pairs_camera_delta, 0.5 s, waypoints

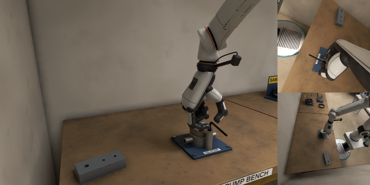R 258 113 662, 54 79 30, -84 55 6, 8, tips 24 46 154, 25 88 157, 9 62 106, -14 57 94, -30 55 85. Base. Camera 399, -3 -97 -26

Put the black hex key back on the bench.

position x=+0 y=+0 z=+0 grip=-7 thumb thumb_x=+0 thumb_y=+6 thumb_z=+0 index index_x=+1 index_y=-10 index_z=-1 middle middle_x=+0 middle_y=+0 middle_z=+0 ring ring_x=+0 ring_y=+0 ring_z=+0 little little_x=+0 little_y=+0 little_z=+0 | base forward=+0 left=+0 turn_left=+0.0
